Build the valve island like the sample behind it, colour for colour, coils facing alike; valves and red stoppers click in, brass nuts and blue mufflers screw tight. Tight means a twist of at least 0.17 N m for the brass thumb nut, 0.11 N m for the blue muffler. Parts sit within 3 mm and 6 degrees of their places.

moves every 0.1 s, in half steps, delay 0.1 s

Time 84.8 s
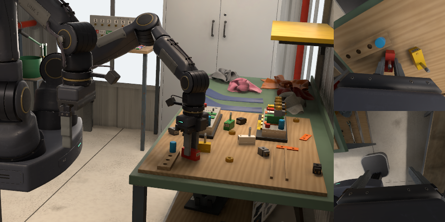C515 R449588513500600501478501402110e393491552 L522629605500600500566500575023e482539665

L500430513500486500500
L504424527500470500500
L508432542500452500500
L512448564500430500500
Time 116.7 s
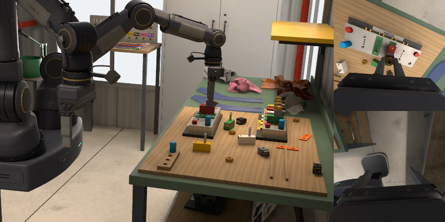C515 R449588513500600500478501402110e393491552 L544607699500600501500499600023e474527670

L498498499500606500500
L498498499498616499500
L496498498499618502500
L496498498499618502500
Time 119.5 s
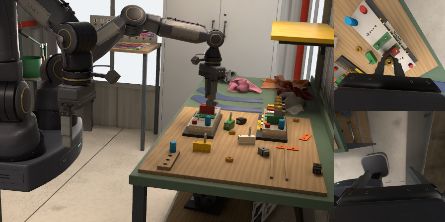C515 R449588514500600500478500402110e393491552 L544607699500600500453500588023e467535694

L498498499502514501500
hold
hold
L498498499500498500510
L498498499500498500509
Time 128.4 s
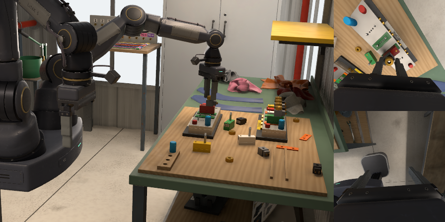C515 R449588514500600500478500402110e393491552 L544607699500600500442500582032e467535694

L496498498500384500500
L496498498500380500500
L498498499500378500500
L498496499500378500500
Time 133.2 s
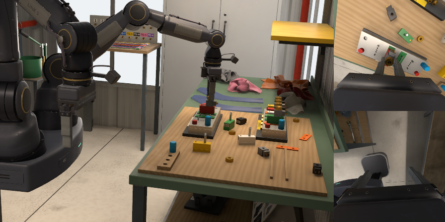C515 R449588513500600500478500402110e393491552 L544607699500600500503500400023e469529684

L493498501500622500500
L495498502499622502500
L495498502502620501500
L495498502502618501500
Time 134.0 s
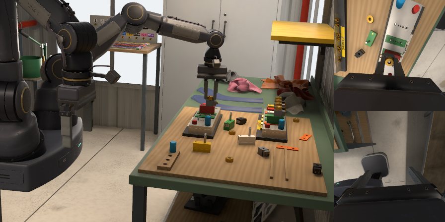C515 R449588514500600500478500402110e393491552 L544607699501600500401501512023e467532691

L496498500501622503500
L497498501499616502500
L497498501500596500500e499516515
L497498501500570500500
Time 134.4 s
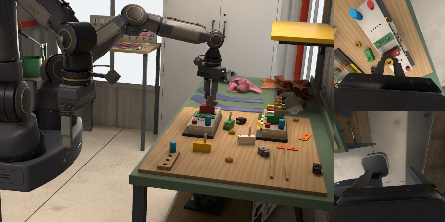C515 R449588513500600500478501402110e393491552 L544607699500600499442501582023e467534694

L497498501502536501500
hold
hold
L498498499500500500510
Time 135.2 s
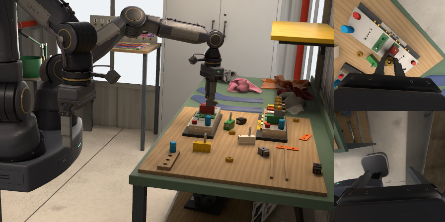C515 R449588514500600500478500402110e393491552 L544607699500600499463501593024e466536695

hold
L496498498500496500500
L496498498500478500500
L498498499500454500500
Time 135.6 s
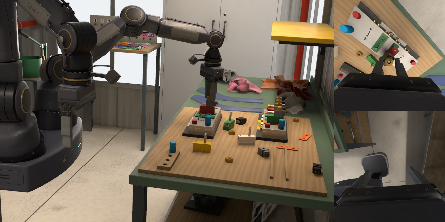C515 R449588514500600500478500402110e393491552 L544607699500600500460500592032e466535695

L499498497500422500500
L498498499500396500500
L498498499500384500500
L498498499500382500500
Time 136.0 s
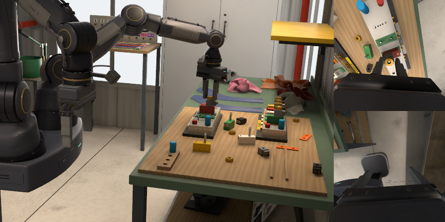C515 R449588514500600500478500402110e393491552 L544607699500600500415500553032e467534693

L496498498500382500500
L496496498500382500500
L498496499500384500500
L498498499500380500500
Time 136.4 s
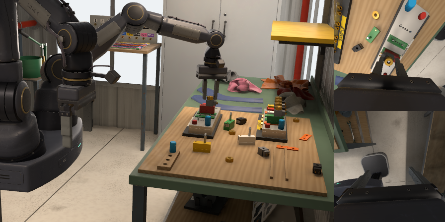C515 R449588514500600500478500402110e393491552 L544607699500600500404500473032e468532690

L498498499500380500500e503494490
L496498498500380500500
L498498499500382500500
L498498499502382501500
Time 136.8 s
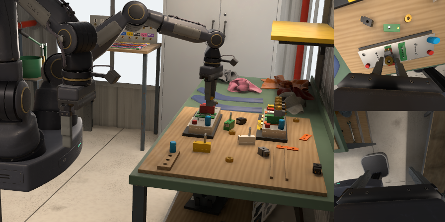C515 R449588514500600500478500402110e393491552 L544607699500600500458500409032e468530687

L498498499502384501500
L496498498500382500500
L496498498500380500500
L497498501500380500500
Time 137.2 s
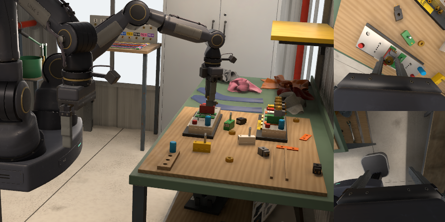C515 R449588513500600500478500402110e393491552 L544607699500600500539500408032e469529684

L498498499500380500500
L498498499501382498500
L498498499501382498500
L497498501500386500500
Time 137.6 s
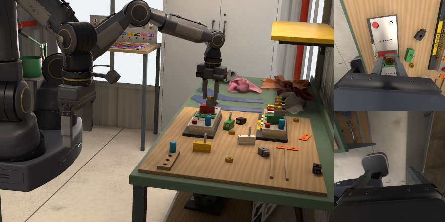C515 R449588513500600500478500402110e393491552 L544607699500600500595500470032e471528680

L498498499500408500500
L498498499500432500483
L496498498500464500500
hold
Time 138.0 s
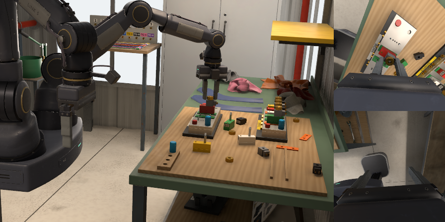C515 R449588513500600500478500402110e393491552 L544607699500600500596500529032e472527676

hold
L496498500500504500500
L498498499500522500500
L498498499500546500500
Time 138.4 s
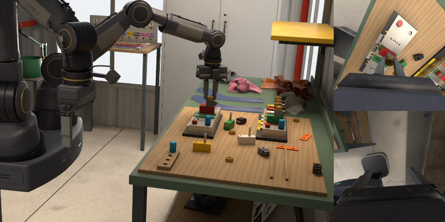C515 R449588513500600500478501402110e393491552 L544607699500600500596500528024e472527676

L496498498500578500500
L496498500500604500500e492506525
L496498500500616500500
L496498500500618500500
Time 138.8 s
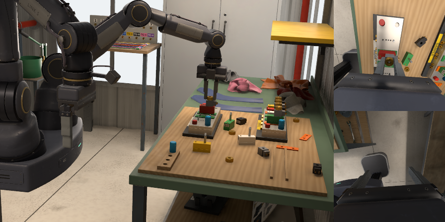C515 R449588513500600501478501402110e393491552 L544607699500600501598500479024e471528679

L496498500500620500500
L494498499499618502500
L494498499499620502500
L494498499499618502500
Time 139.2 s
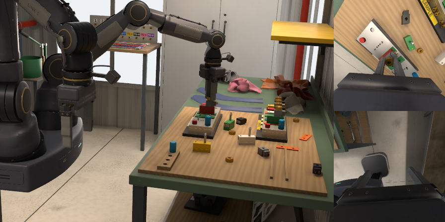C515 R450588513500600500478500402110e393491552 L544607699500600501540500408023e470529683

L493498501500618500500
L493498501500620500500
L493498501499618502500
L493498501501618503500
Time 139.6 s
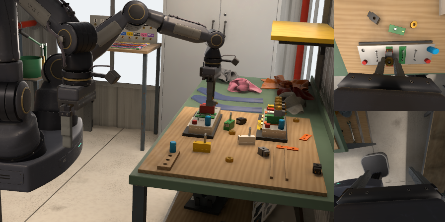C515 R449588513500600500478501402110e393491552 L544607699501600500458500409023e468530686

L493498501502620501500
L495498502502618501500
L495498502501622503500
L496498498499616502500
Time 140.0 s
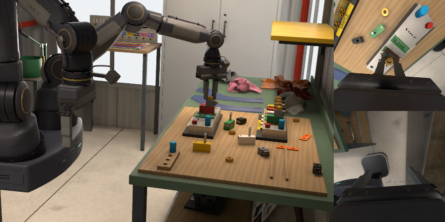C515 R449588514500600500478500402110e393491552 L544607700500600501404501471023e467531689

L497498496500594500500
L496498498500570500500
L496498498500538500500
hold
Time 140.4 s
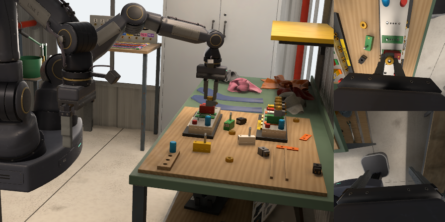C515 R449588514500600500478500402110e393491552 L544607700501600500405500530024e467533692

hold
L495498497499522502500
L495498497499548502500
L496498500500578500500
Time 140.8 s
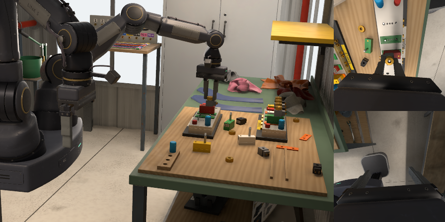C515 R449588514500600500478500402110e393491552 L544607699500600500409500541024e467533692

L496498500500596500500e498514517
L496498500502584501500
L497498501502564501500
L497500501500546500500
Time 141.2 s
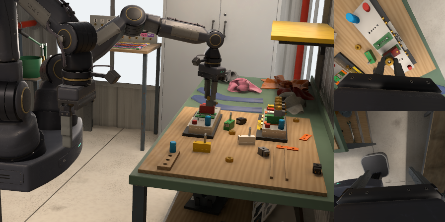C515 R449588514500600500478500402110e393491552 L544607699500600500447500585024e466535695

L497500501500528500500
L496500500502514501500
L496500500502506501500
hold
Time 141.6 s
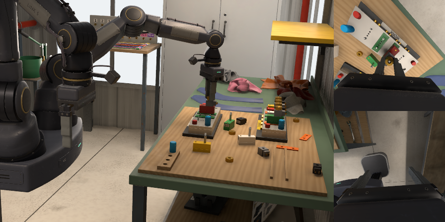C515 R449588513500600500478501402110e393491552 L544607699500600500462500593024e466535695

hold
L497498501500500500510
L497498501500500500509
hold
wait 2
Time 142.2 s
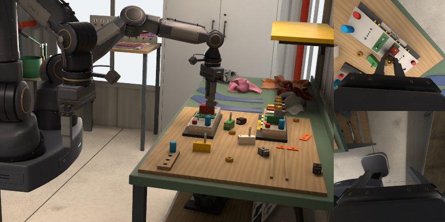C515 R449588513500600501478501402110e393491552 L544607699500600500462500593024e466535695

hold
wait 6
L496498498
hold
hold
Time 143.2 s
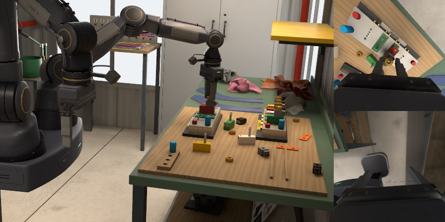C515 R449588514500600500478500402110e393491552 L544608699500600500462500593033e466535695

hold
L499498497500500500483
hold
hold
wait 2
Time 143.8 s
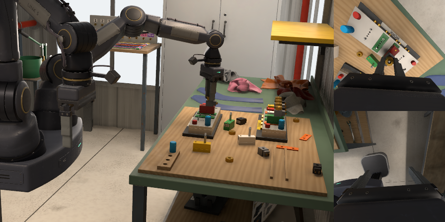C515 R449588513500600500478500402110e393491552 L544608699500600500462500593024e466535695

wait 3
L496500498
L496504498
L496508498
L496514498
L496520498
L498526499
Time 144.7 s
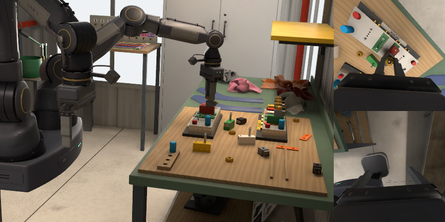C515 R449588513500600501478501402110e393491552 L544608699501600500462500593024e466535695

L496526500
L496524500
hold
hold
L496514500
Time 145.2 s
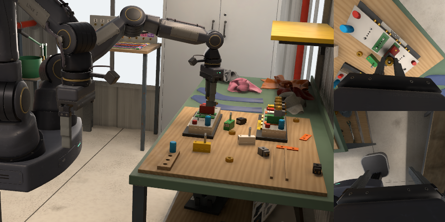C515 R449588513500600501478501402110e393491552 L544608699501600500462500593024e467536695

L496506500
L496500500
L496494500
hold
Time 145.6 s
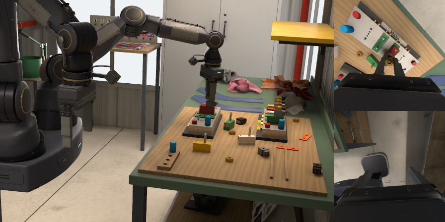C515 R450588513500600500478500402110e393491552 L544608699501600500462500593024e466536695

hold
L496494498502500501510
L496494498502500501509
hold
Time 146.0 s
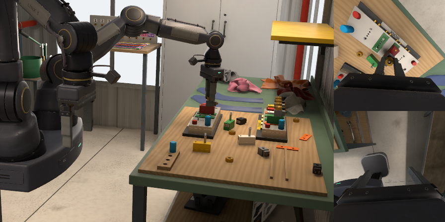C515 R449588514500600500478500402110e393491552 L544608699500600500462500593024e466535695

hold
hold
hold
hold
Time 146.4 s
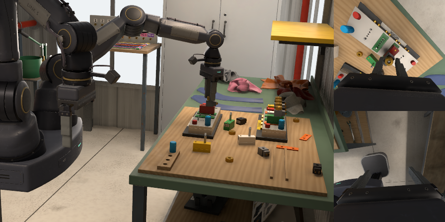C515 R449588514500600500478500402110e393491552 L544607699500600500462500593033e466535695

hold
L498498499
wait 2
L498488499
L498478499
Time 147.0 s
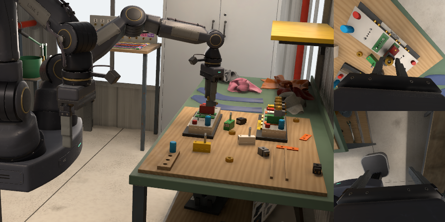C515 R449588514500600500478500402110e393491552 L544607699500600500462499593033e467535695

L496462498
L496454498
L498460499
L498476499
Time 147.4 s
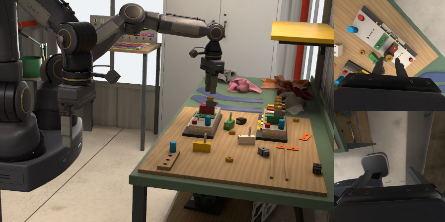C515 R449588514500600500478500402110e393491552 L544601699500600500462500593033e466533694

hold
L498496499
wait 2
B501500503
B502502512
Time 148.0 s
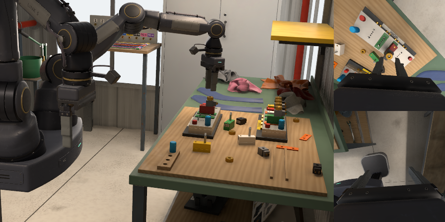C515 R449588514500600500478500402110e393491552 L544598699500600500462500593033e466533693

B504504526
B507506539
B509507551
B511509562
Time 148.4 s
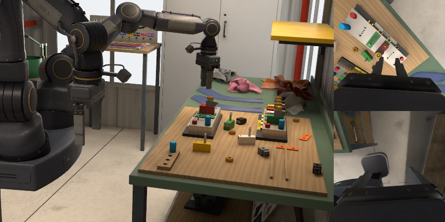C515 R457588519500600501485501401110e398491554 L539598710500600501456499590033e461533699

B512510571
B513511575
B513512577
B514512577
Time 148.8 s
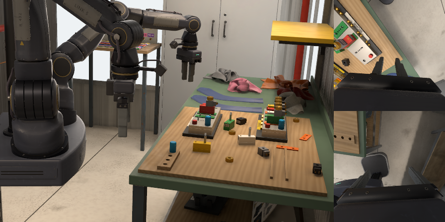C515 R477588538500600501505501400110e412491560 L520598742500600501439499580033e446533716

B513511575
B512510571
B511509562
B510508555
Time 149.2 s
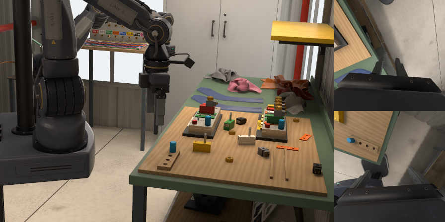C515 R493588561500600500524500403110e426491571 L495598769500600500425500566033e426533730

B507506542
B505504530
B503502515
B502501508
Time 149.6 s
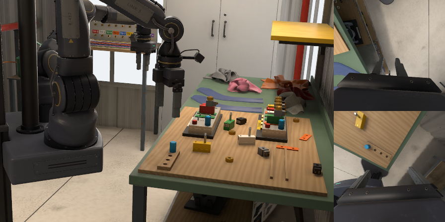C515 R502588580500600500539500408110e433491579 L472598786500600500416500554033e412532736

B503500513
B506500526
B509501541
B512501553
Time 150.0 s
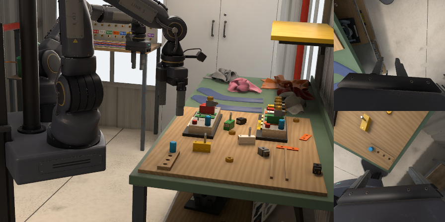C515 R504588585500600501543501410110e436491581 L466598790500600500414500550033e408533738

B514501563
B516502570
B517502575
B518502578
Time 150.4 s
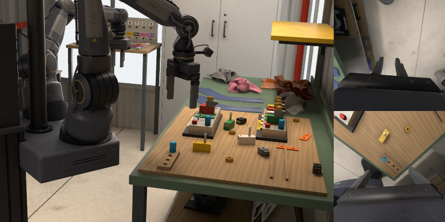C515 R513588607500600501558501418110e446491591 L439598802499600500406499535033e391533740

B517502578
B517502575
B516501571
B515501565
